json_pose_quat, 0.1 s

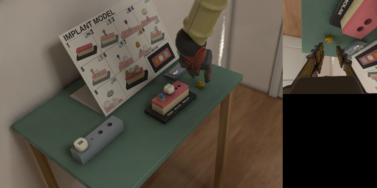R 672 -132 62, 23 -54 -81, 92 40 0, 36. Camera 170 646 747, 55 -54 -64, -74 -66 -9
{"arm": {"position": [0.672, -0.132, 0.062], "rotation": [0.257, 0.523, 0.795, -0.169], "gripper": 0.036}}

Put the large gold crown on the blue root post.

{"arm": {"position": [0.672, -0.133, 0.059]}}
